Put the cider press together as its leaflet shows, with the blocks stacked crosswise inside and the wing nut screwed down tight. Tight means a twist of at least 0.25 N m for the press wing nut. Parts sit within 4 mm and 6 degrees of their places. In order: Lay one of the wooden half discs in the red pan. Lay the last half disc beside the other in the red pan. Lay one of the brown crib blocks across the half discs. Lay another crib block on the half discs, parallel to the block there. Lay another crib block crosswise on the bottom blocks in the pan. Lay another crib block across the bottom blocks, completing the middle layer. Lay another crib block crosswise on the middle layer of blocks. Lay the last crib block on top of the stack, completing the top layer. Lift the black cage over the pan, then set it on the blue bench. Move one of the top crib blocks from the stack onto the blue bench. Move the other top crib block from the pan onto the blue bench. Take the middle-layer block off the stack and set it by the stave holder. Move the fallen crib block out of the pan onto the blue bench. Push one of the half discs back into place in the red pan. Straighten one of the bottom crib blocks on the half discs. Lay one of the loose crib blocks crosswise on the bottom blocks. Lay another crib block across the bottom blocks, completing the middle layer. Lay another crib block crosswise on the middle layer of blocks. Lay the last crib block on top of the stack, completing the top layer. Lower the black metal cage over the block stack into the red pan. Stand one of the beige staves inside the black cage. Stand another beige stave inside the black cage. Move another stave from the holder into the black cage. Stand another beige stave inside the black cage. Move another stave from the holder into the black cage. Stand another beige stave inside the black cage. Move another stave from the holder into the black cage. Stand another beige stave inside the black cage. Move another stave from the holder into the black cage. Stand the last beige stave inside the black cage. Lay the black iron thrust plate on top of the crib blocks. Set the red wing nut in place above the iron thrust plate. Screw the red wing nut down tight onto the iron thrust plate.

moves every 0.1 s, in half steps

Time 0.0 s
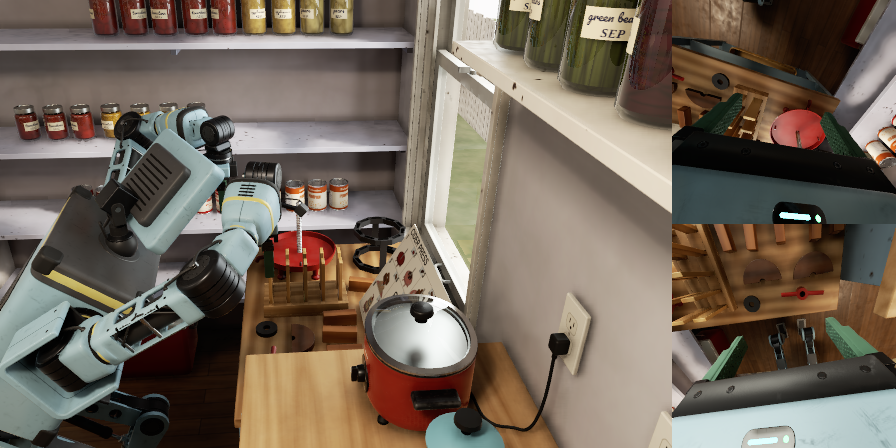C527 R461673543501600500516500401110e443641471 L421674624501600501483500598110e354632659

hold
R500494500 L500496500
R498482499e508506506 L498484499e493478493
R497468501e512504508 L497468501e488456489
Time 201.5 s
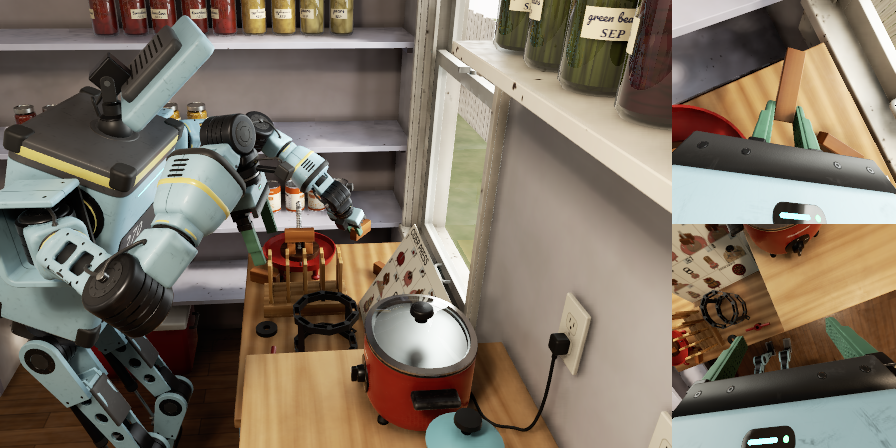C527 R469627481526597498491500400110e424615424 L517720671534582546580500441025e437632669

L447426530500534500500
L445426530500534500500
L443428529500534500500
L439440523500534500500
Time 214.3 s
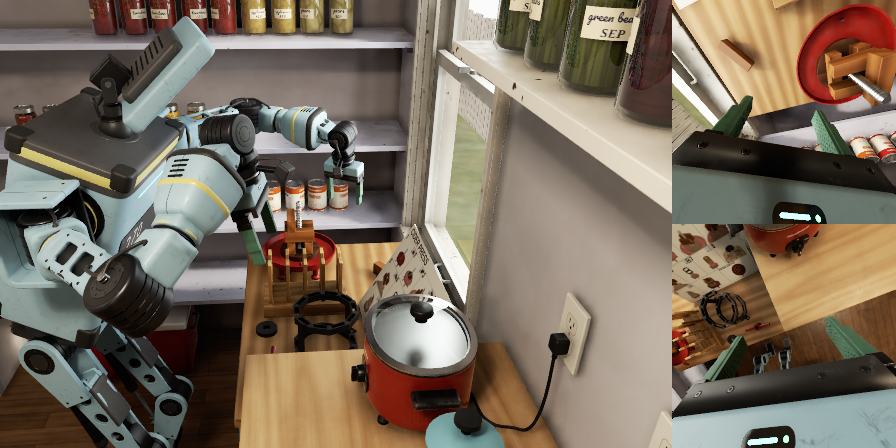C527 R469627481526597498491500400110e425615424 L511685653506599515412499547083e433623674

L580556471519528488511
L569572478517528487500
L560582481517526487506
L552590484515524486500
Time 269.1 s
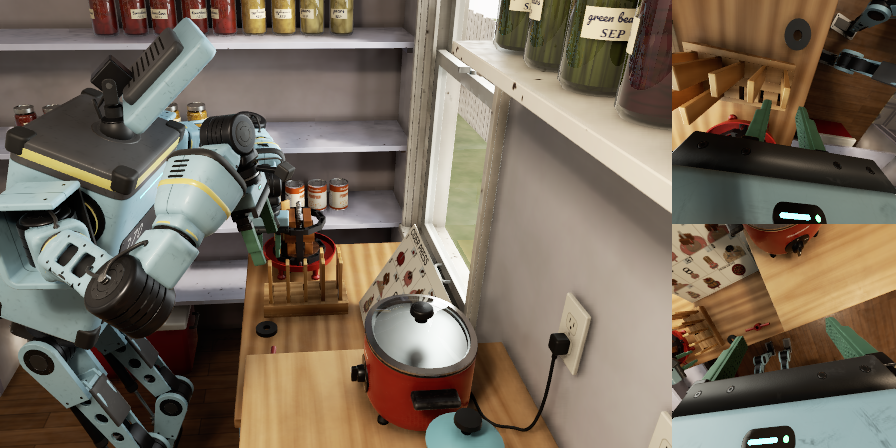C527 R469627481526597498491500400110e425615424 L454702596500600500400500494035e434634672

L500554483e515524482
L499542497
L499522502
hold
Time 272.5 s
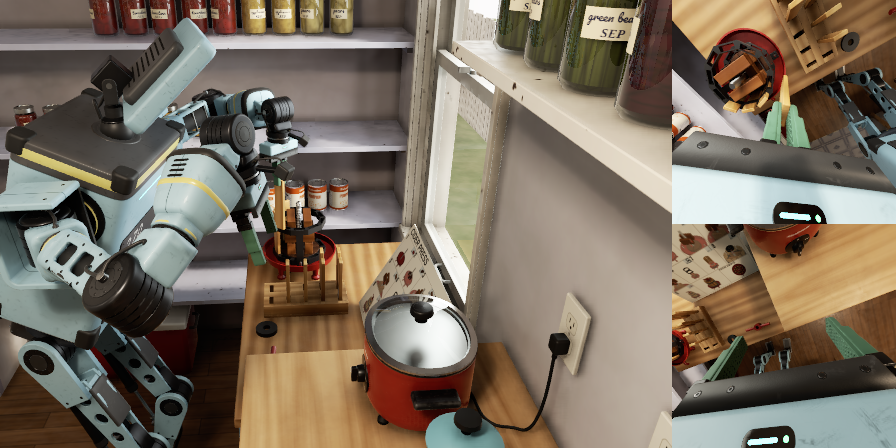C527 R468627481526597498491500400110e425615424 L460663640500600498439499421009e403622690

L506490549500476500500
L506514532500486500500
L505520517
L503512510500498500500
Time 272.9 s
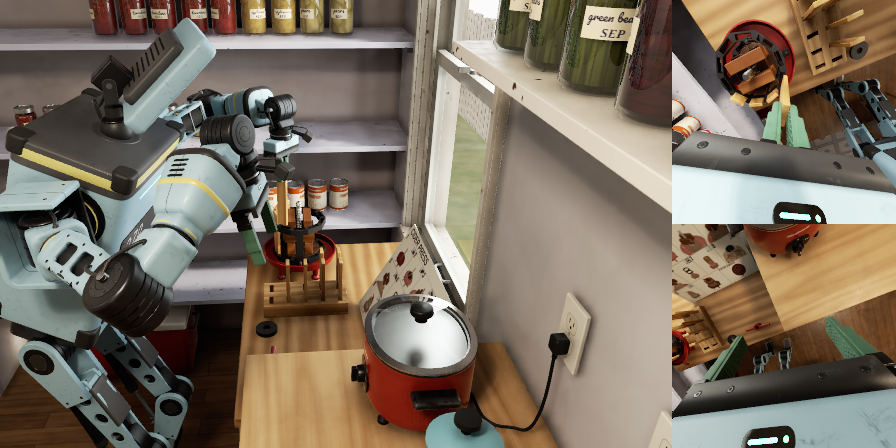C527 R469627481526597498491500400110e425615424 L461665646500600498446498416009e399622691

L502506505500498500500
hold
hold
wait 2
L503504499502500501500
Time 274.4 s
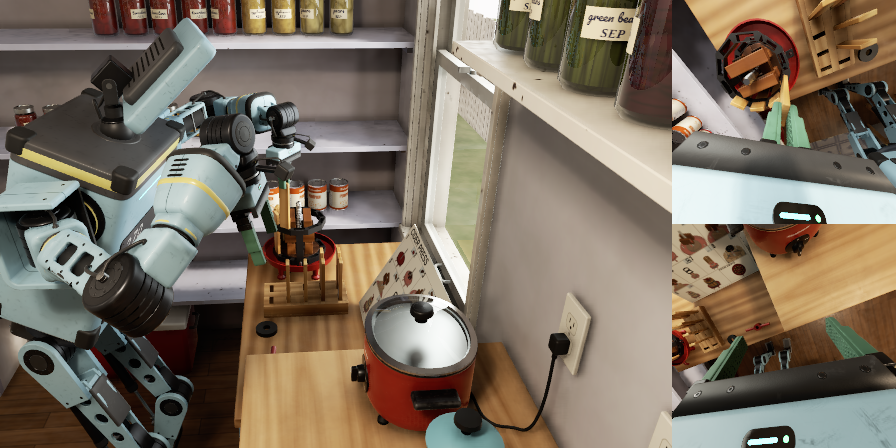C527 R468627481526597498491500400110e425615424 L463670646500600502447501415009e401623691

L500504500
L500530500
L500560500
L500574500
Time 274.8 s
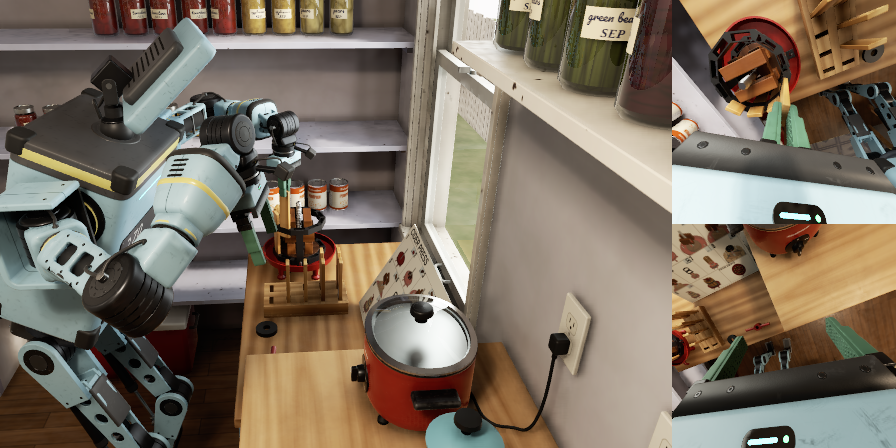C527 R468627481526597498491500400110e425615424 L463678646500600502447501415009e400624691

L498576499
L499574497
L499570497
L500552500502498501500
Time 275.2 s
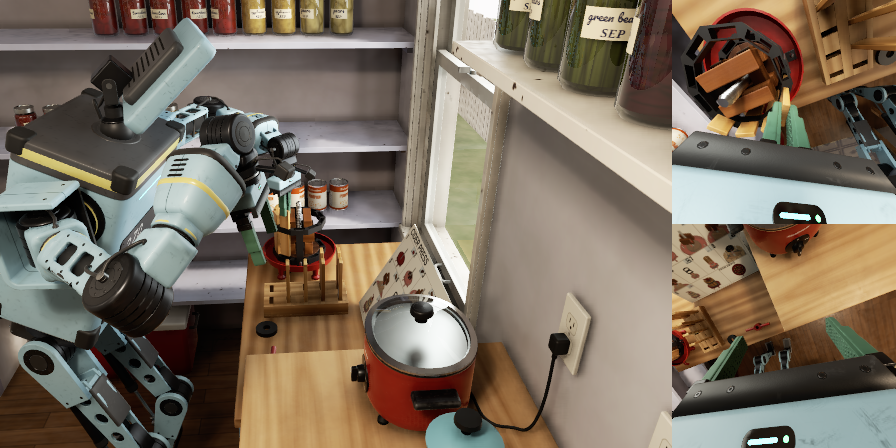C527 R468627481526597498491500400110e425615424 L462694645499600501447501415009e401627691

L502532501
L501524503
L499526502
L499518502
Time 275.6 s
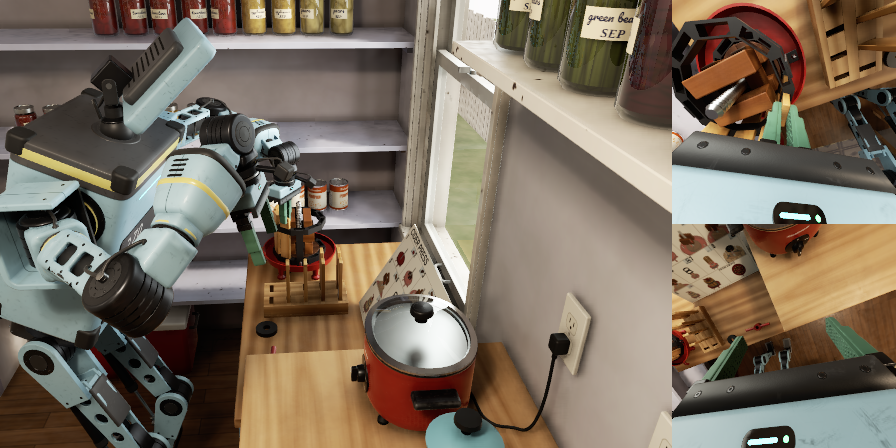C527 R468627481526597498491500400110e425615424 L462699645499600502447501415009e402628691

hold
hold
L502500501
hold
hold
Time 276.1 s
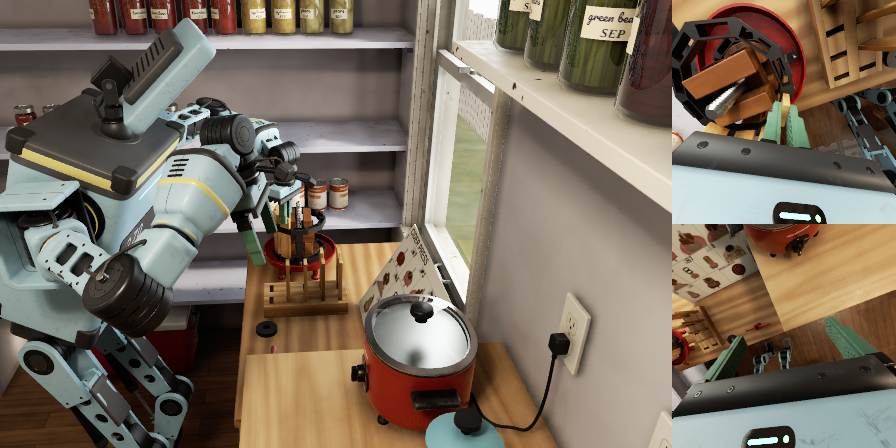C527 R468627481526597498491500400110e425615424 L462699645499600502447501415009e402628690

hold
L500500500
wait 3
L500500500500500500516
hold
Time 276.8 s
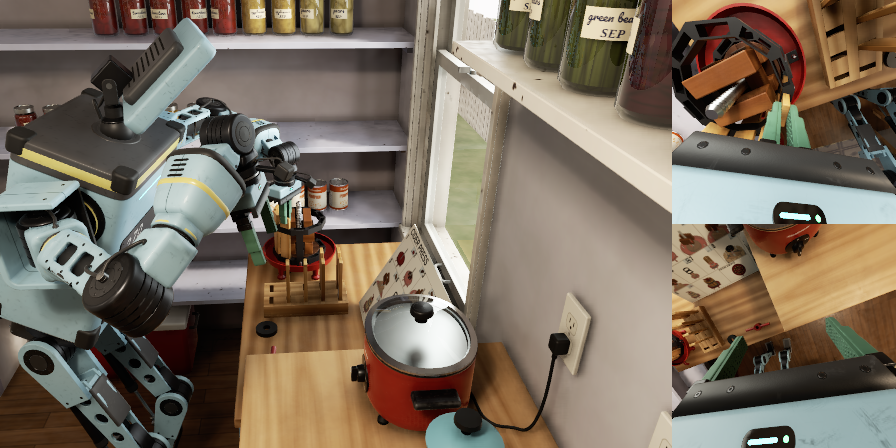C527 R468627481526597498491500400110e425615424 L462699645499600502448501415015e402628690

hold
hold
hold
L503484497500504500500
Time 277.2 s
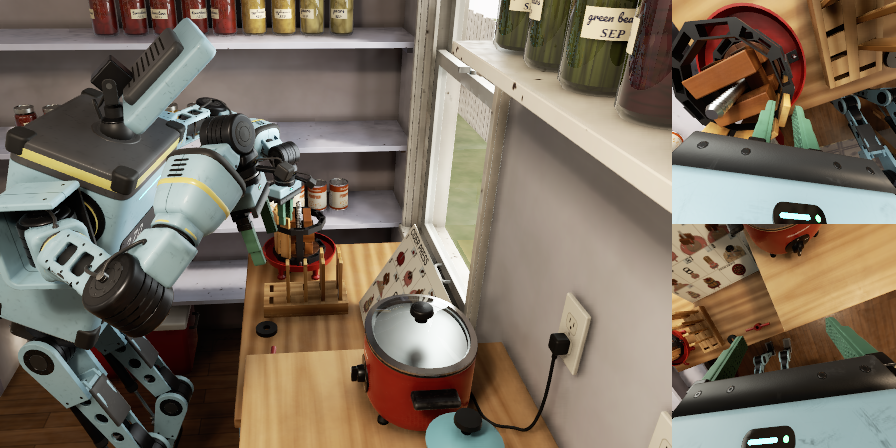C527 R468627481526597498491500400110e425615424 L462699645499600502448501415025e402628690

L507462492500508500500
L525464471500522500500
L549488445498544499500
L565508429498560499500
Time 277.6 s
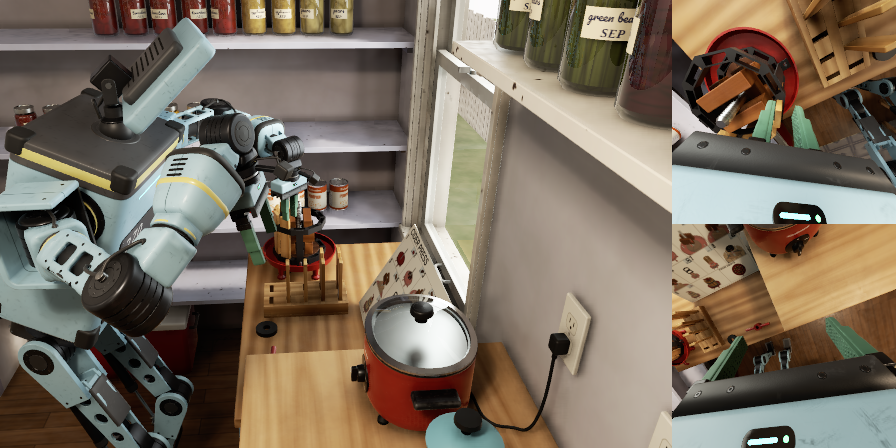C527 R468627481526597498491500400110e425615424 L468693639500600501433501426025e409629688

L569516424498564499503
L569516424500564500500
L569516424499564497503e585510445
L563522429499560497500
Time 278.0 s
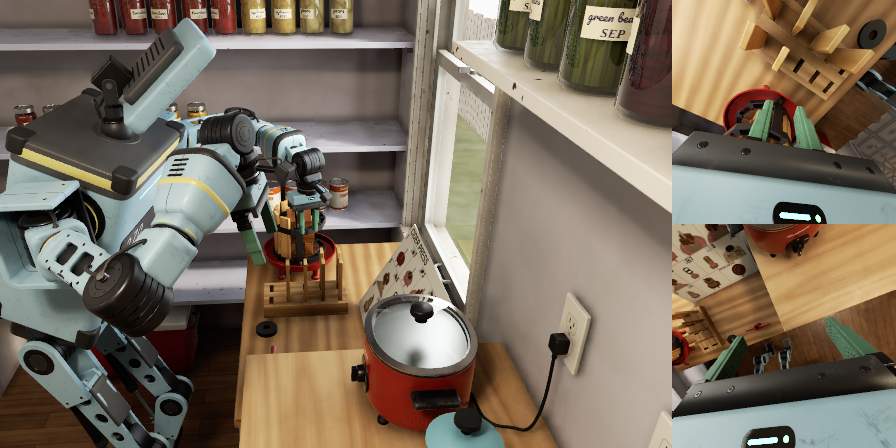C527 R468627481526597498491500400110e425615424 L482697622500600501406500465030e428632677

L556528437498554499505
L538542458500538500500
L519552481
L505546498
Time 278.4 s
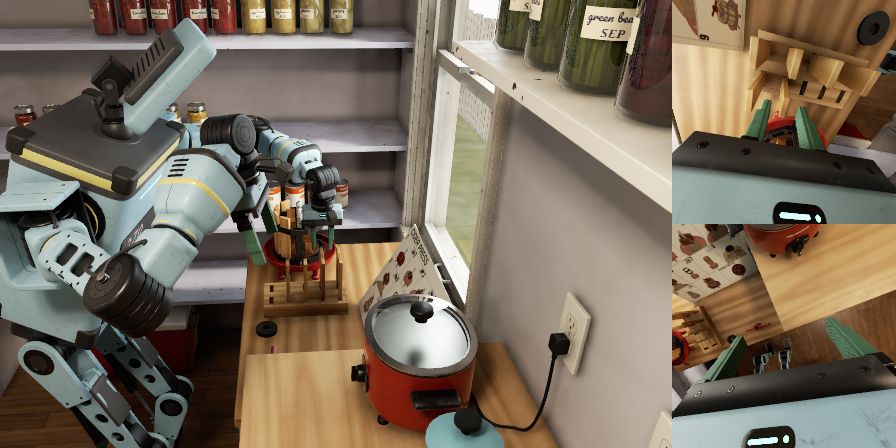C527 R469627481526597498491500400110e425615424 L491704613500600501400500492035e438636668

L499528502
L500510500
L500504500500502500500
L500502500
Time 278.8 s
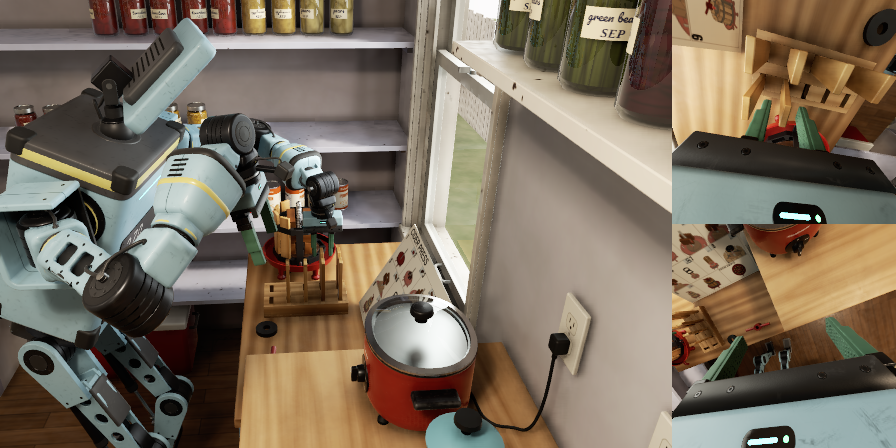C527 R468627481526597498491500400110e425615424 L491709613500600500400500493035e438638668

L500502500500500500500
hold
hold
L497500501
L496502505498500499465
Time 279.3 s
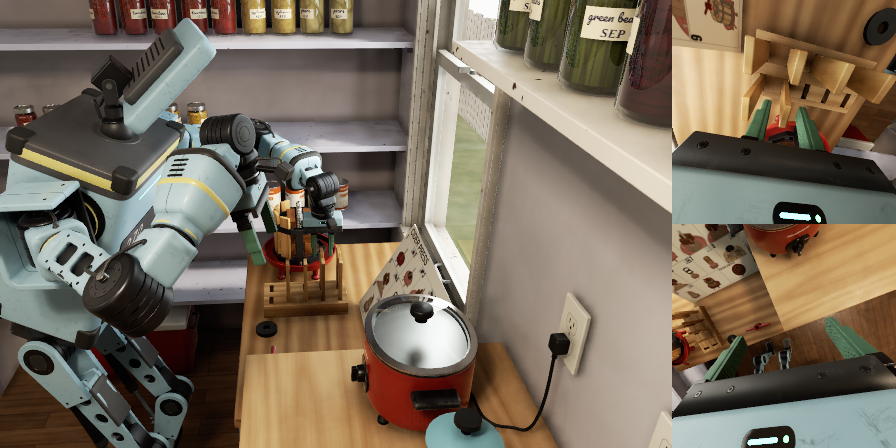C527 R468627481526597498491500400110e425615424 L491709613500600500400500493035e438638668

hold
hold
hold
hold
hold
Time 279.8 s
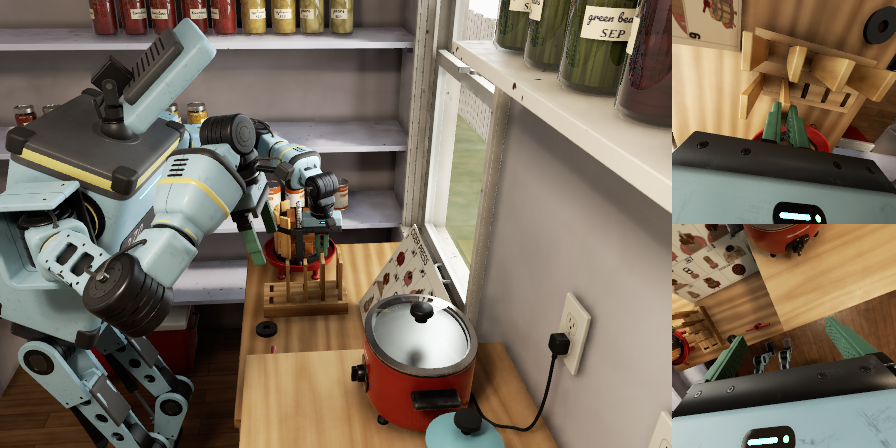C527 R469627481526597498491500400110e425615424 L490710613500600499400500493009e437638668

L500494500
L500470500
L500442500
L499428502
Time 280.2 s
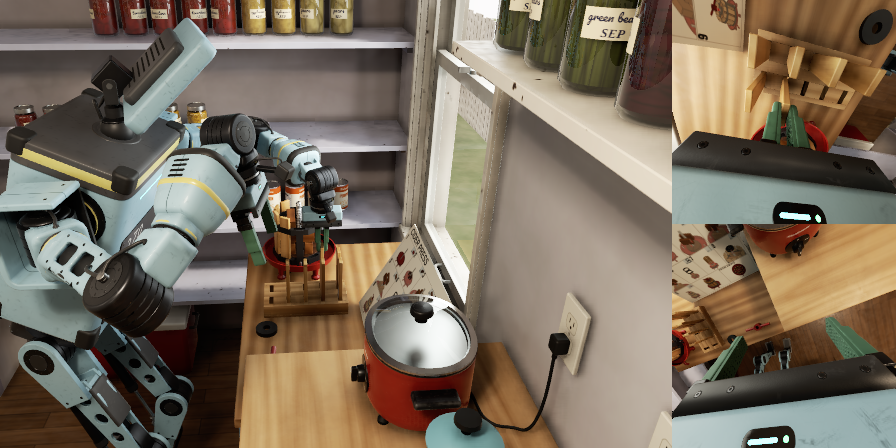C527 R469627481526597498491500400110e425615424 L491703613501600499400501493009e437636669

L498426506
L500424519499504502500e492466512
L500424532499508502500e486464516
L500424549500512500500
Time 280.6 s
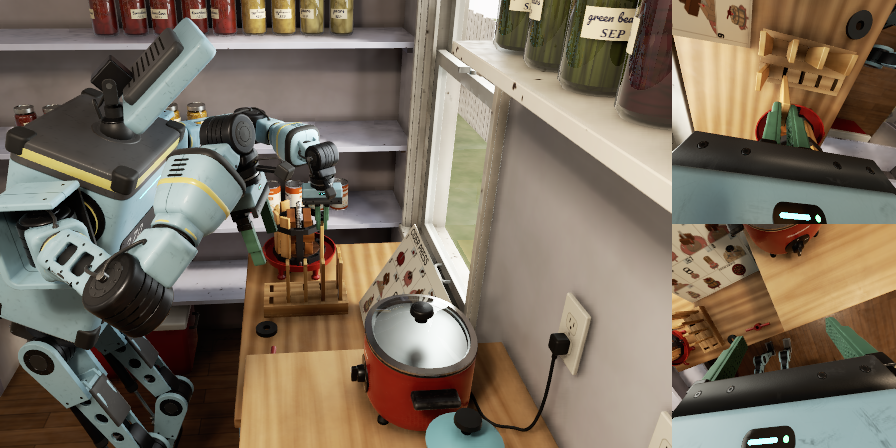C527 R469627481526597498491500400110e425615424 L491687617500600499400500496009e435629672

L498428565498516499500
L500430574498518499500
L500436578498518499500
L501442583500516500500
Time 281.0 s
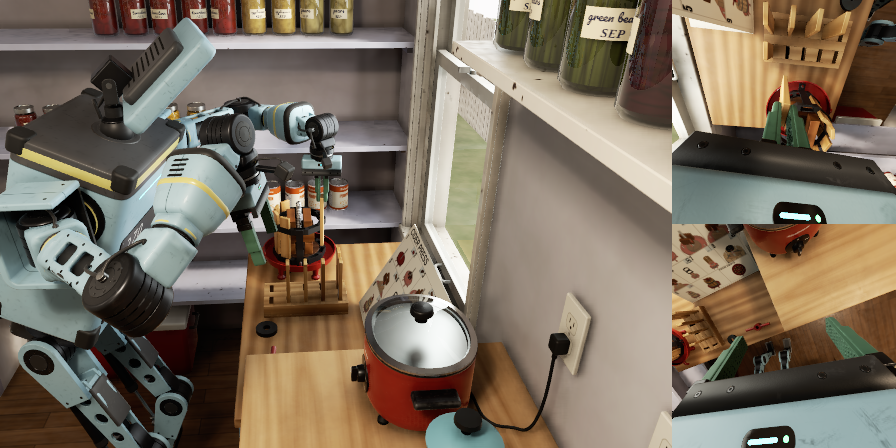C527 R468627481526597498491500400110e425615424 L491672632500600499400501508009e428624678

L501448587500516500500
L503454590500516500500
L501464589498516499500
L496490566500512500500
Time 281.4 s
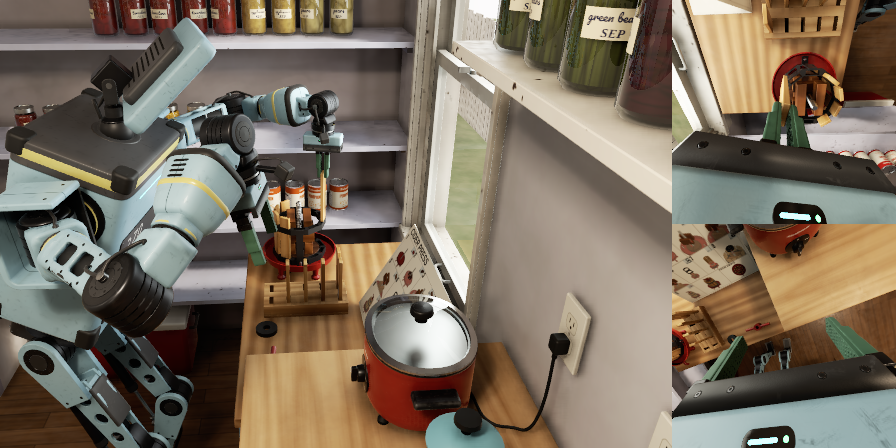C527 R468627481526597498491500400110e425615424 L491662652500600498402500520009e421622682

L492514540500508500500
L493520519
L496512511
L498506506
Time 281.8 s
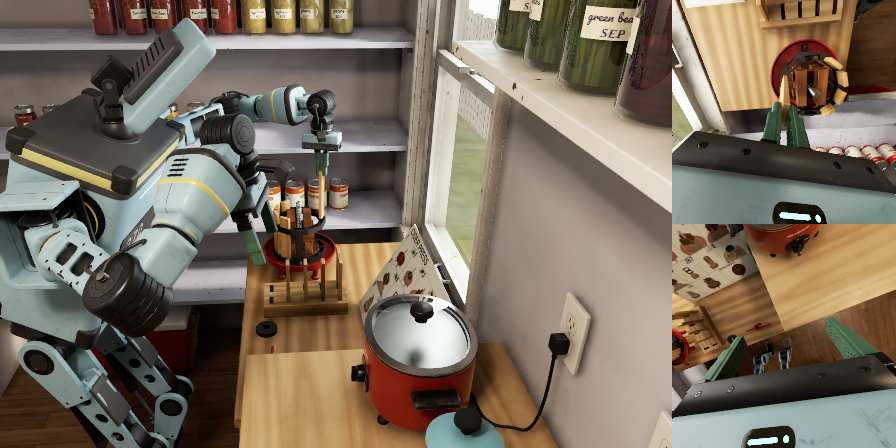C527 R468627481526597498491500400110e425615424 L490665658499600498403500523009e418623684

hold
hold
hold
hold
L499506497503502499500
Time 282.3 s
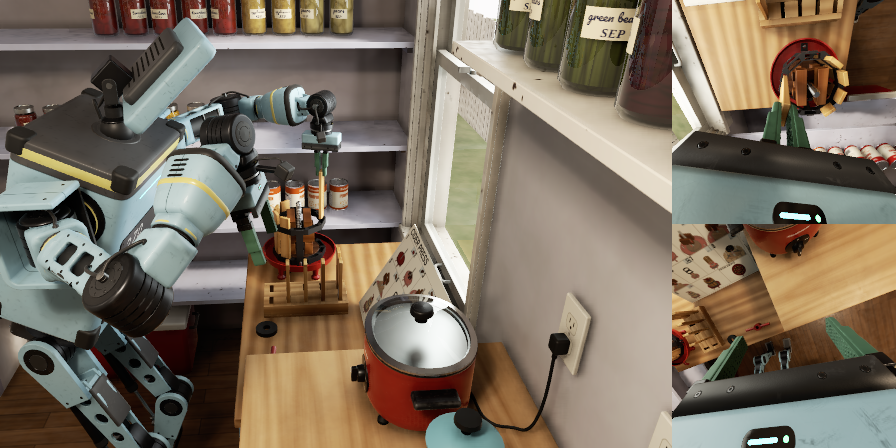C527 R468627481526597498491500400110e425615424 L490665658500600498403500523009e418623684

L499510496504502499500
L499510496506500502500
L502510494
L501516496502500501500
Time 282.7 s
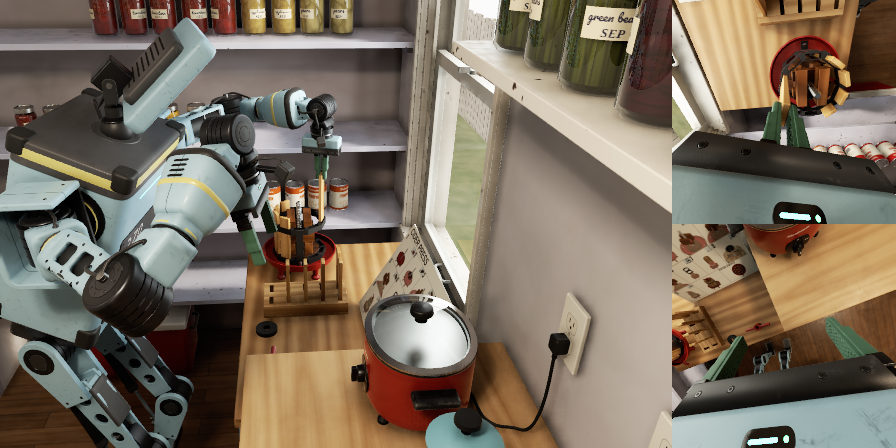C527 R469627481526597498491500400110e425615424 L490667657499600501403499524009e419623684

L500518500
L497512501
hold
L500500500
hold
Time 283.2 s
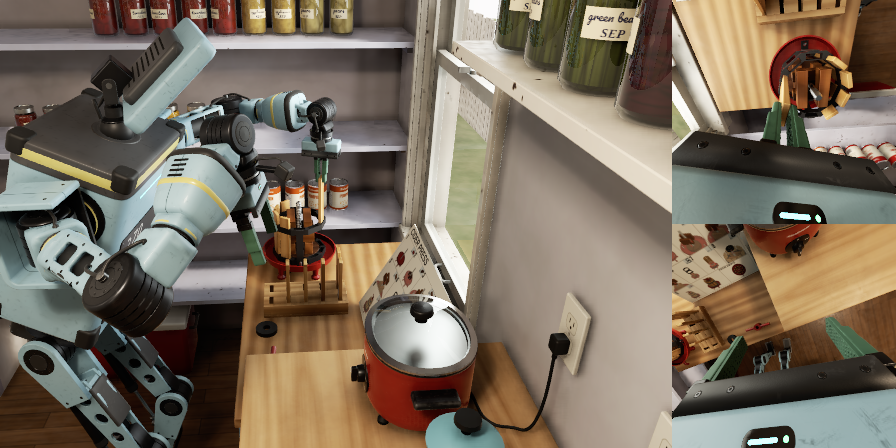C527 R468627481526597498491500400110e425615424 L490670657499600501403499524009e418624684

L500506500e500494500
L500532500
L500558500
L498574499
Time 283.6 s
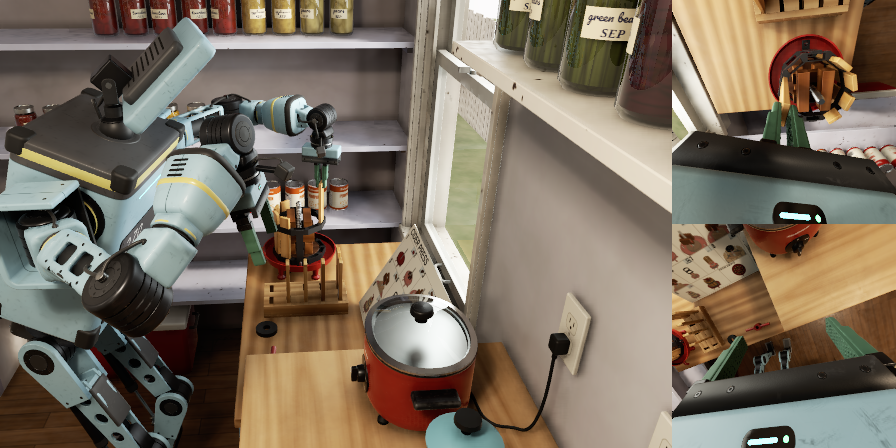C527 R468627481526597498491500400110e425615424 L490676657499600501403499524009e418625684

L499574497
L499574497
L499570497502500501500
L500552500
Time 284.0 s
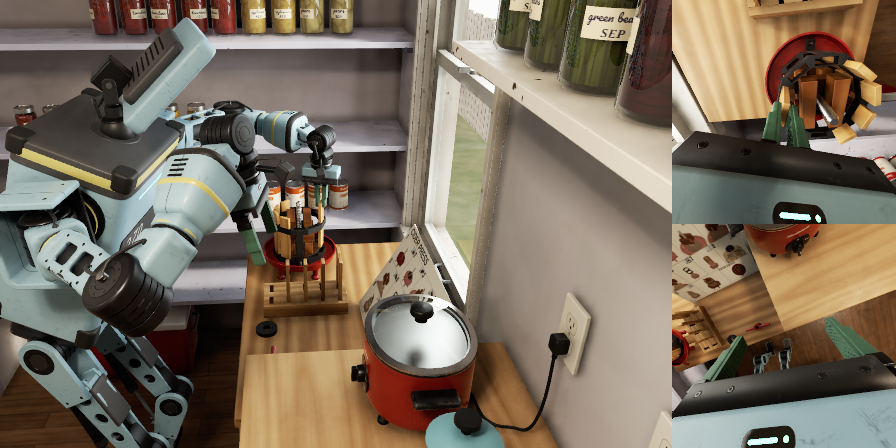C527 R468627481526597498491500400110e425615424 L490692656499600502403498524009e418629684

L500532500
L500524500
L500526500
L500518500
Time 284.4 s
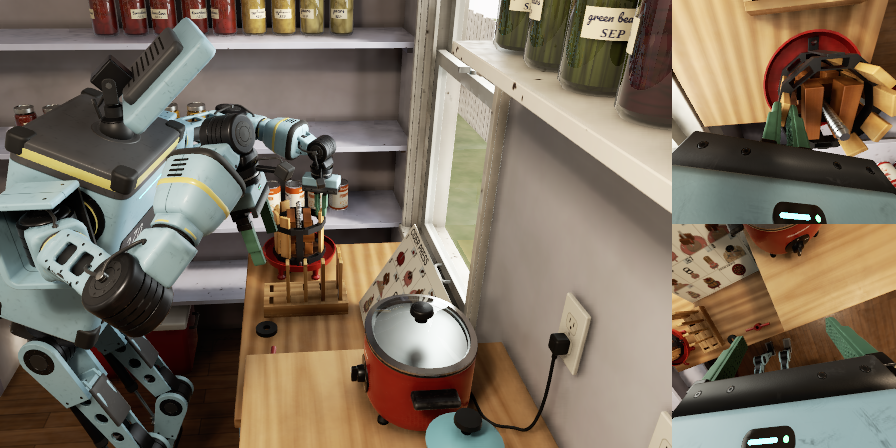C527 R468627481526597498491500400110e425615424 L490699656499600502403498524009e419631683

hold
hold
L500500500
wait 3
L500500500500500500516
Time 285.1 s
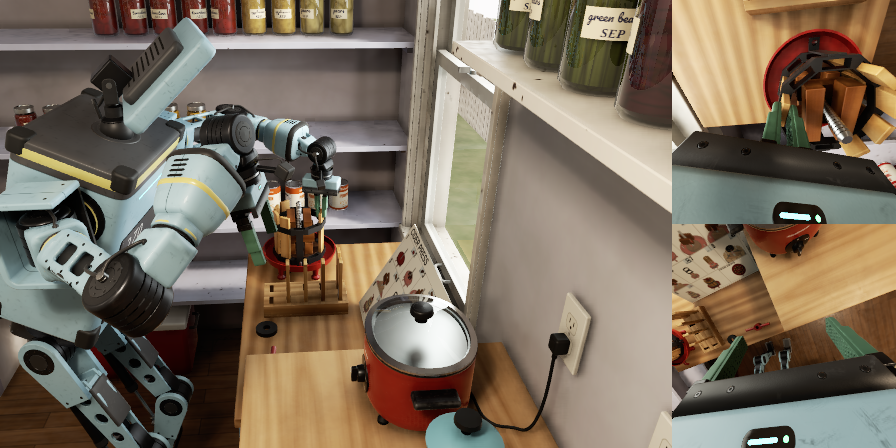C527 R468627481526597498491500400110e425615424 L490699656499600502403498524009e419631683

hold
hold
hold
L501490498
